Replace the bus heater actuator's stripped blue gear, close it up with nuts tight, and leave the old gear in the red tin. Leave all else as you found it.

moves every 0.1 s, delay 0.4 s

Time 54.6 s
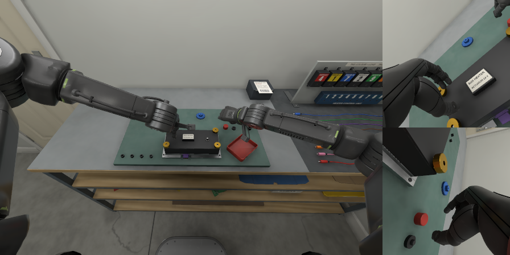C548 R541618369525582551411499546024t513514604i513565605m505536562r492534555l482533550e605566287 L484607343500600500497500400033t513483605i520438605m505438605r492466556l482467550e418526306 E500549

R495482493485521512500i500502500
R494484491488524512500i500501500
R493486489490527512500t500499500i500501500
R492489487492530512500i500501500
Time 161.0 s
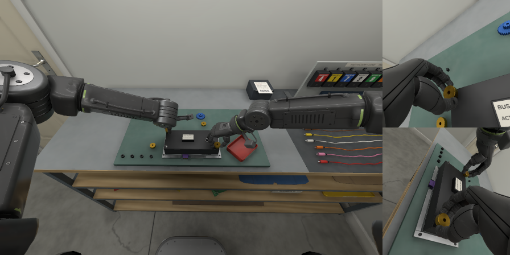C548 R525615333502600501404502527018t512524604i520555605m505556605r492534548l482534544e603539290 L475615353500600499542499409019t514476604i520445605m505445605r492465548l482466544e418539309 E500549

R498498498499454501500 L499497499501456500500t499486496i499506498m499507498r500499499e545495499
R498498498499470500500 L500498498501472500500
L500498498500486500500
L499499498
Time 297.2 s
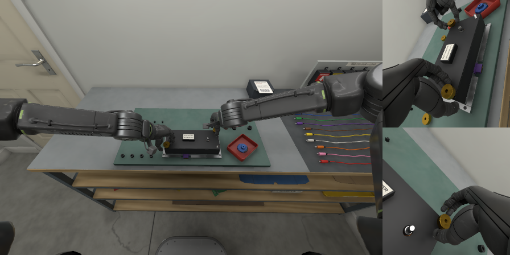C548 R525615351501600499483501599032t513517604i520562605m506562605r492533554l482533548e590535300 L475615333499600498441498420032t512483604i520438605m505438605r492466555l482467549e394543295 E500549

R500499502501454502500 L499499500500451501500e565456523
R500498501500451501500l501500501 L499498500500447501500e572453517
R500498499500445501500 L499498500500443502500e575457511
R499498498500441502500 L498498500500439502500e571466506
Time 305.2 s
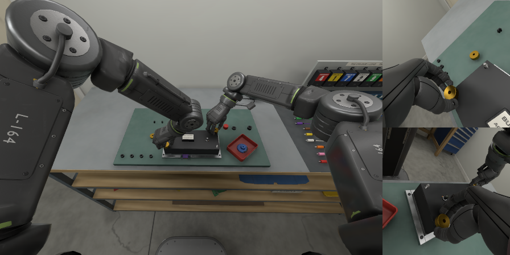C548 R525615351499600500419499442023t513521604i520556605m505557605r491534555l482532550e581554306 L475615334500600501600500493021t512478605i521443606m506444606r491466555l482467550e450519308 E500549

R500499499500559501500t502515496i499494498m499492497l501500498 L500500498500561500500t500488497m500505498l501499498e451508501
R499499499500561501500i499493498m500491497r500500498l501500498 L500499499500562500500t500487496i499507498m500506498r500500498l501500498e444510500
R499499499501552502500r500500498l501500498 L499499499501553500500t500486495i499508497m500507497r500500498
R499498498501540502500r500500498 L500499498501542500500r500500498l500500498e462506495
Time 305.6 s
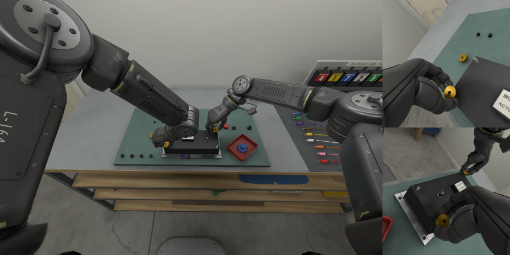C548 R525615351501600501402501482020t513522604i520554605m505556605r491534555l482533550e590550302 L475615334500600500586500449019t513476604i520444605m505445605r491466553l482467548e446516307 E500549

R500499499501529502500t500512497r500500498l500500498 L500499498500532500500i499508498r500500498l500500498e465510495
R499499499500525501500r500500498l500500498 L500499499500527500500t499486496r500500498e463515495
R500499499500524500500t500508498i499496499m499493498r500500498l500500498e467454505 L500499499500525500500e463517494
R500499497499525500500t500509498r500500498l500500498e475468503 L500499499500525500500t500487496r500499498l500499499e462520493
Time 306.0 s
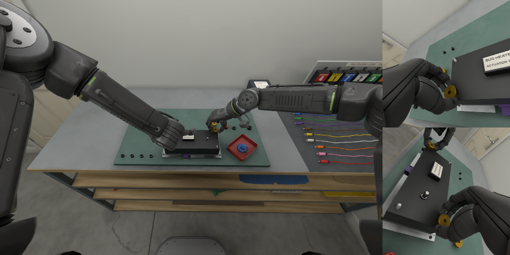C548 R526615352501600500407501538018t514524604i520553605m505556605r492534553l483533548e596542298 L475615334500600500543500410019t513476604i520444605m505446605r492466551l483467546e434518307 E500549

R500499497499526500500t500508498i499497499m500494498r500500498 L500499499500527499500e460521490
R500499498500528501500r500501498l500501498e520526498 L500499499500529499500e458523487
R501499499501530501500e525539498 L501499498500530500500e461523486
R501499500501535501500t503511497i499495498m499491496e520543500 L501499498500535500500r500499499l500499499e460525483
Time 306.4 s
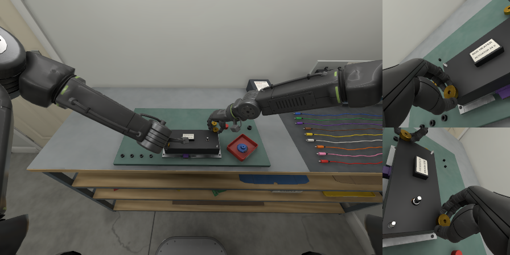C548 R525615351501600500425500566018t513523604i520553605m505555606r492534550l482533545e587524298 L475615334500600500508500400019t512476604i521444605m505445605r492466549l482467544e419523305 E500549

R502499500501545500500t503513496r500501499l500501499 L500499498500545500500e460527479
R502498500501552500500 L499500498500553500500e463524478
R501498499501554500500t501512497 L499500498500556499500e476511483
R501498499501552501500r500501499l500501500e470506518 L500500497500554499500e494493493
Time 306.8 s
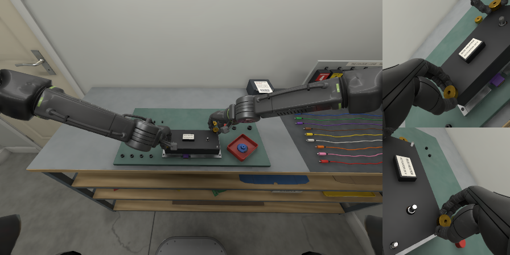C548 R525615351500600500446500584018t512523604i520553605m506556606r492535548l482534543e592530297 L475615334500600500478500402019t512476604i520445605m505445605r492465548l482466544e408529302 E500549

R501499498501547500500e466499518 L500499499501548499500e502491499
R501499498501542500500t499509498i499495499m501493498e461488516 L501499500501543499500e500507502
R501499498500539500500t498507498i499496499m501494498e456480514 L501499500501540499500
R501499498500542500500t498508498i499495499m500493498e448473512 L501499498500545499500
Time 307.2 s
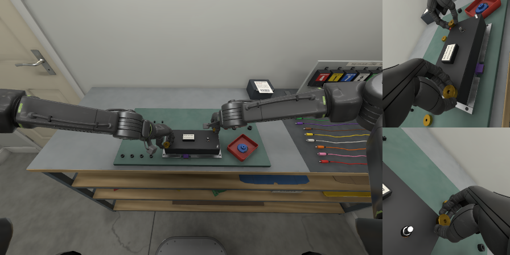C548 R525615351500600500501500600018t515524604i520553605m504555605r492535547l482535543e591539300 L475615333499600499427498431018t512475604i521444606m505444605r492465547l482465543e397536295 E500549

R501499498499550500500t498510497i499493498m499491496e439469509 L501499498500553499500
R501499498500556499500t499511497m499490496e434475507 L501499497499560499500
R501498497500560499500i498493498e438487505 L501499497499563499500
R501498497500556500500e447493502 L501498497499559499500
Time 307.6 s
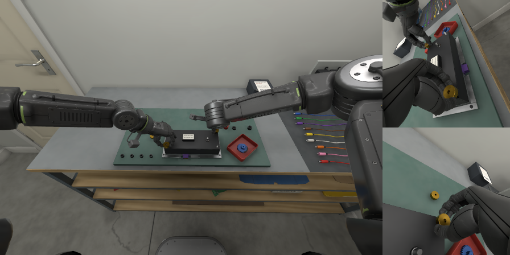C548 R525615351499600500554500584018t514524604i520554605m506556606r492536547l482535543e575534307 L475615334499600501402499482018t513475604i521444605m505444605r492465547l482465543e395540295 E500549

R501498497500547500500e456497500 L502498497500550499500
R500498497500532501500e468498499 L502498497500534499500
R499498496500518500500 L501498497500519500500
hold
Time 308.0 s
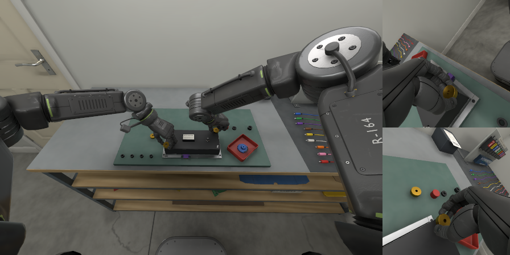C548 R526615351500600500591500541018t514524604i520553605m505555605r492536547l482535543e559528308 L475615334499600500409499541018t512475604i521444605m505444605r492465547l482465543e400548299 E500549

hold
Rt497512496m500492497
hold
hold
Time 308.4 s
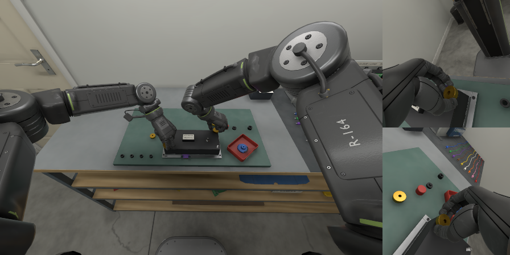C548 R526615351500600501600499506018t514523604i520553605m505555605r492536547l482535543e547526308 L475615333501600500431501572018t512476604i520445605m505445605r492465547l482465543e408550304 E500549

hold
hold
hold
R500499498500500500500
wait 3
R500500497500498501500t498509498i499495499m500493498 L500498498501498500500t500489497i499506498m500505498
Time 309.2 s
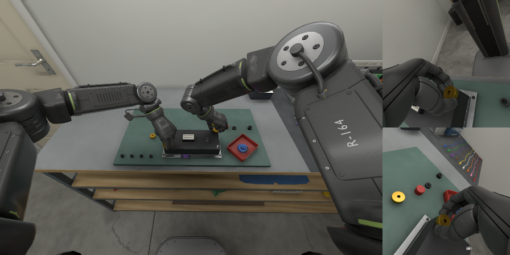C548 R526614351501600501600499505018t514524604i520553605m505555605r492536547l482535543e547526308 L475615333500600500431500573018t512476604i520445605m505445605r492465547l482465543e408550305 E500549

R500500497499493502500t499504499i500498499m500497499 L500498498501494500500t500496499i499502499m500502499
R500500497499480502500t500499500i500501500m500501500 L500498498500480500500t500501500i500499500m500499500
R500500497499464501500t500499500i500501500 L500498498500465500500t500501500i500499500m500499500
R500499497499450501500t499498500i500501500m500502500e529489496 L500498497500451500500t501501500i500498500m500498500e471491480
R500499497499441500500t499498500i500502500m500503500e548500498 L500499498500442500500t501502500i500497500m500498500
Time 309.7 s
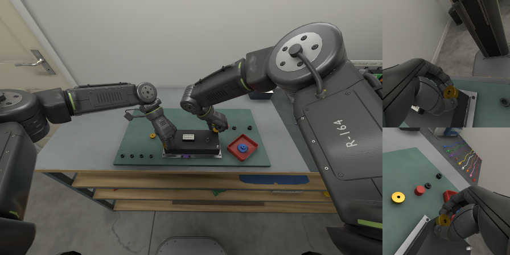C548 R526614351502600501600498505018t514523604i520553605m505555605r492536547l482535543e546526308 L475615333500600500431500572019t512476604i520445605m505445605r492465547l482465543e408550305 E500549

R499499499500438501500t499496500i500505500m500505500r500500501l500500501e558506497 L501500499500438499500t501504500i500495500m500496500r500500501l500500501
R500500499500439501500i499505499r500499503l500498502e565515495 L502500500501438499500m500496500r500501503
R500500499500444501500i499504499l501497503e565522492 L502499499501444499500l500502504e498458492
R500500498501450501500t499499500i500502500r500498505l500499503e562529490 L502498497500451498500m500499500r500501506l500501503e498473494
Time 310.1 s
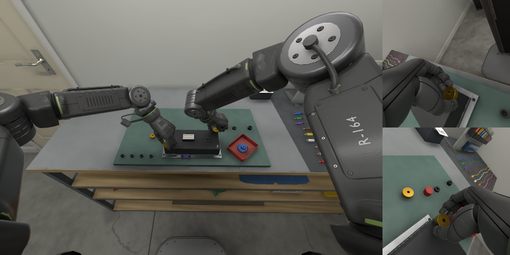C548 R526615351501600500589499546023t514521604i520556606m505557606r492536547l482535543e555522307 L475614334499600501408499538023t512478604i520443605m505442605r492465547l482465543e399547299 E500549

R501499499501454501500r500499504l500500502e558532487 L503498495499456498500l501502503e492503494
R501500499501451500500l500500502e553529483 L502499497500453498500l501501502e487530495
R501500500500445500500r500500503e549524480 L500498500501445499500t500501500r500500502l501501502
R501500499500440500500r500500502e540515480 L500497503502438499500i499500500
